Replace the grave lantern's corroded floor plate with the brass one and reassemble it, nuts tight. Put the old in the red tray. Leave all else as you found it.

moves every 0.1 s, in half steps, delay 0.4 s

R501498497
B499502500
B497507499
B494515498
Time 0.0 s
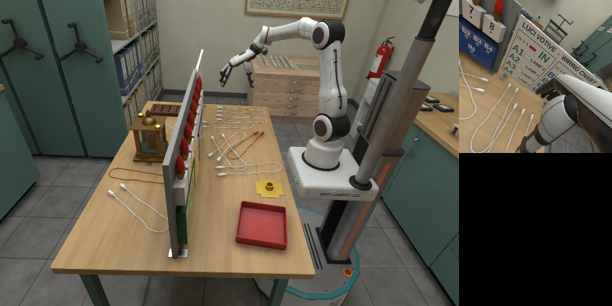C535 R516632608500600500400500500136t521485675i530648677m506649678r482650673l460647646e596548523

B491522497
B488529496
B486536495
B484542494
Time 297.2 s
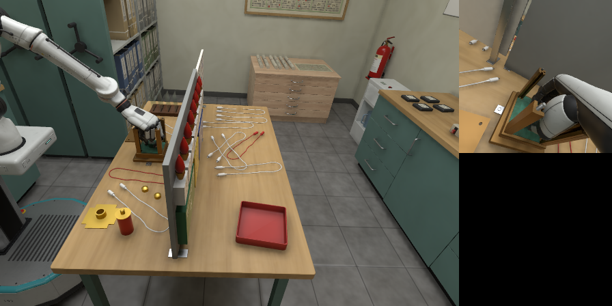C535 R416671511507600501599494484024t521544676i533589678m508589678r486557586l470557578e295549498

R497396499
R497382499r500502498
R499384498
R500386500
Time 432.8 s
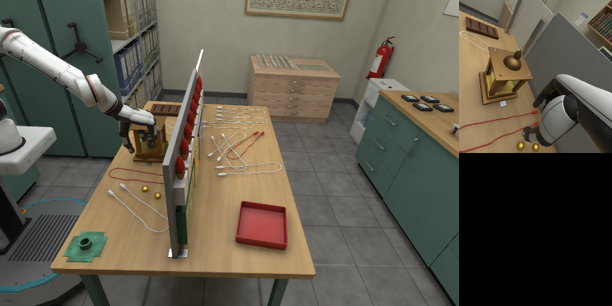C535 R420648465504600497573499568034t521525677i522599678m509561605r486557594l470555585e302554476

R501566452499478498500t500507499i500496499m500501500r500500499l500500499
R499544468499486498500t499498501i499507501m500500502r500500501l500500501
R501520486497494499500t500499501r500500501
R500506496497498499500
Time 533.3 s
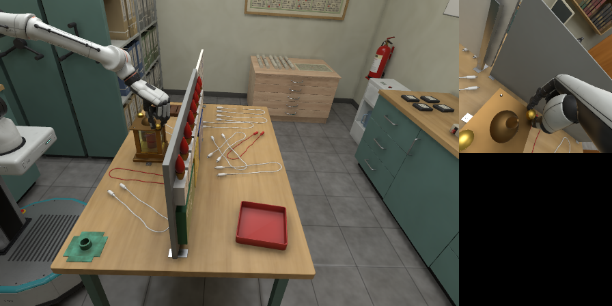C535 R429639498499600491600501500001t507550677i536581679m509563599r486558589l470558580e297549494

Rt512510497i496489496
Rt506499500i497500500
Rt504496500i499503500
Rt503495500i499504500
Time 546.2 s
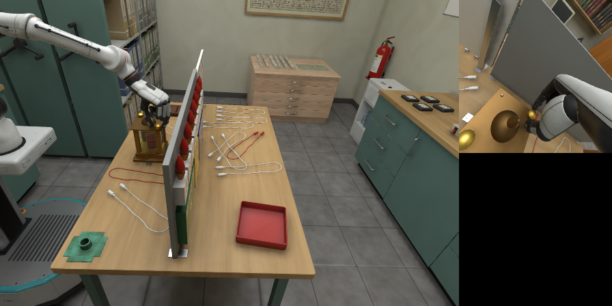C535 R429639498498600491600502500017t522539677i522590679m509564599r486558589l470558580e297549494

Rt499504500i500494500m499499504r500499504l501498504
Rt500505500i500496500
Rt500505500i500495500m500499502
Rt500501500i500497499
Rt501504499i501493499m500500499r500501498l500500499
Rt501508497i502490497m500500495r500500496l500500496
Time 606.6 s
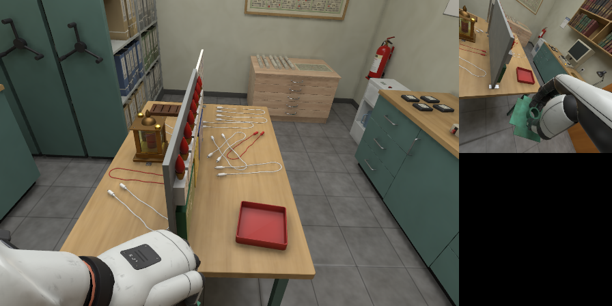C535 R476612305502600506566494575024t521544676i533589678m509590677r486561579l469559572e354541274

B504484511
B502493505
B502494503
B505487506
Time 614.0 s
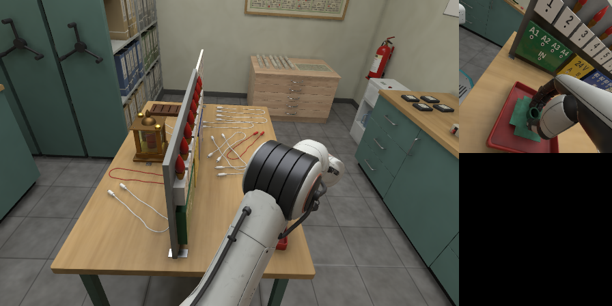C535 R537677404495600500405496532024t521544676i533589678m509590677r486561579l469559572e520565325

R499506498
R499506498
R499496498
hold
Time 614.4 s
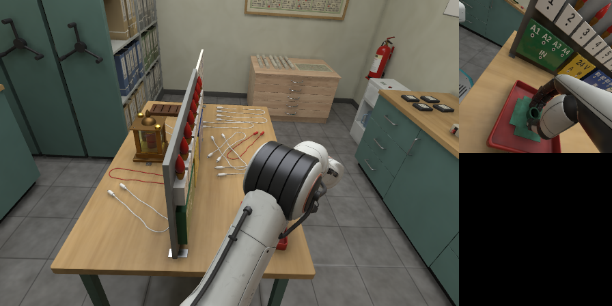C535 R537680404495600500405496532024t521544676i533589678m509590677r486561579l469559572e520566326

hold
hold
hold
hold
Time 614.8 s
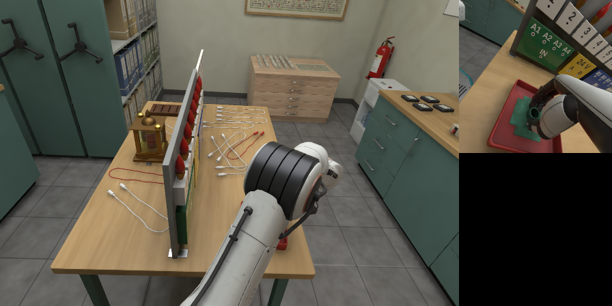C535 R537680404495600500405496532024t521544676i533589678m509590677r486561579l469559572e520566326

R499498498t501515496i499492498m500493498
Rt500504499i500498499m500498499
Rt500499500i500501500m500501500
Rt500499500i500502500m500501500
Rt500498500i500502500m500502500
Rt500498500i500502500m500502500
Rt500493500i500506500m500507500r500499502l500499502
Rr500499505l501497504
Rt501495500m500503500r500498505l501497508
Ri500502500r500498509l500499505
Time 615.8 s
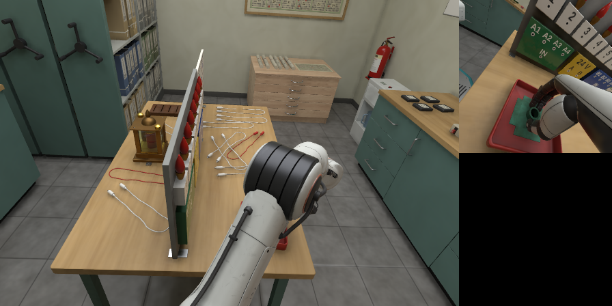C535 R536680405495600500405496532029t521541677i533592678m509593678r486561579l469559572e520566326

Rl500499503
Rr500501505l500500502
Rr500500503l501500502
Rr500500503l501500502
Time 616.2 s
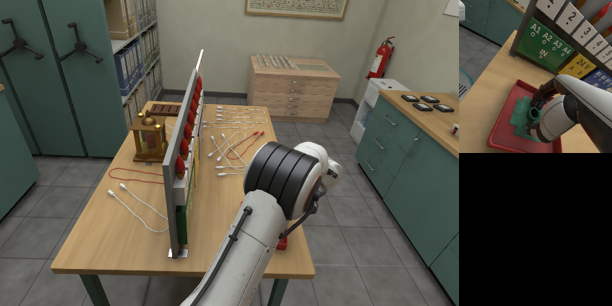C535 R536680404495600500405496532041t521535676i533597678m509598678r486559585l469556578e520566326

Rl501500502
R501496497r500499502l500500502
R501480497l500500502
R498460497
R496434493l501499501
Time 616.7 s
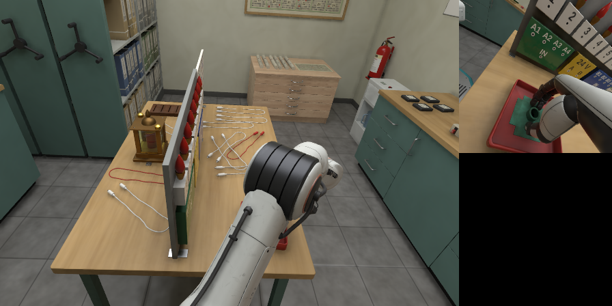C535 R536680404495600500405496532042t521535676i533598678m509598678r486558593l469556582e520566326

R492416484t500496500i500504500m500504500
R487412463t500491500i500509500m500510500
R479416447t500486500i500514500m500515500
R477418439t500483500i500517500m500517500
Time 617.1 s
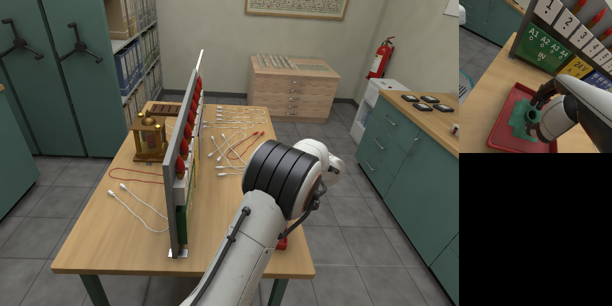C535 R536674404495600500405496532042t521535676i533598678m509598678r486557594l469556584e519565325

R477420439t500482500i500517500m500517500
R478422441t500485500i500514500m500514500
R480428444
R484444458i500504500
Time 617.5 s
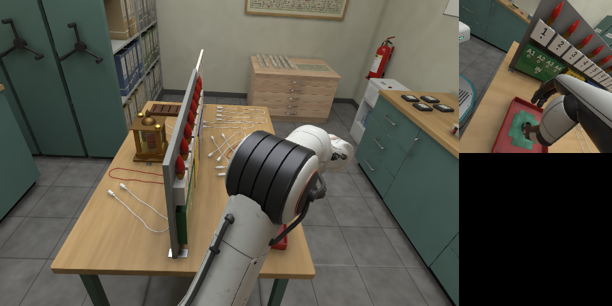C535 R533656396496600501405496532065t521524677i533610678m509610678r486557594l470555584e513555315

R488466472
R494484487
hold
hold
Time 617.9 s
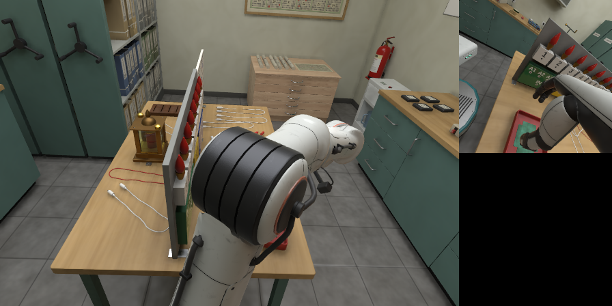C535 R529640383496600502405496532098t521507677i533626678m509626678r486557594l470555584e504547301

hold
hold
hold
hold
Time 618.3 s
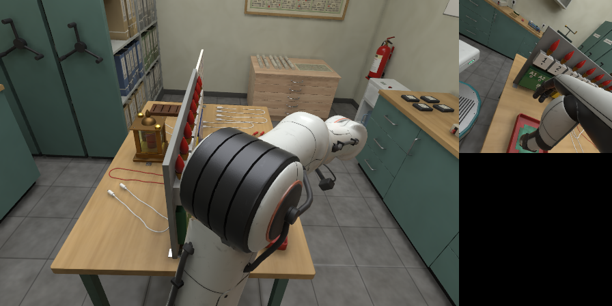C535 R528637381496600500405496532100t521506677i533627678m509627678r486557594l470555584e501545298

hold
hold
hold
hold
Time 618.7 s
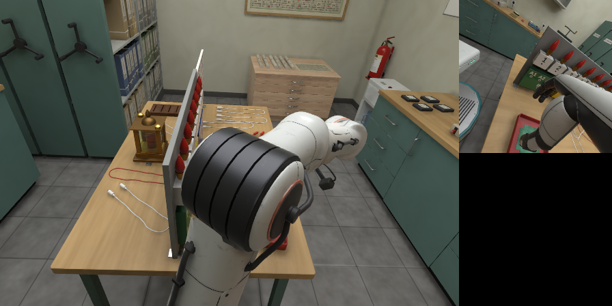C535 R528637381495600500405496532100t521506677i533627678m509627678r486557594l470555584e502545298

hold
hold
hold
hold
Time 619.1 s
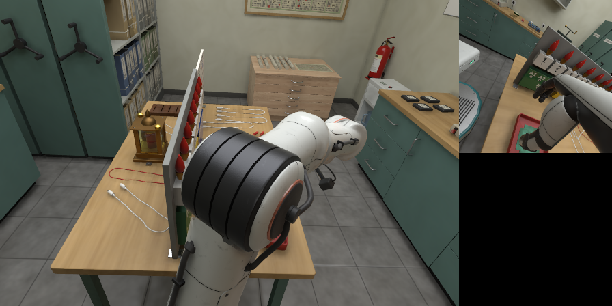C535 R528637381495600500405496532100t521506677i533627678m509627678r486557594l470555584e502545298

done
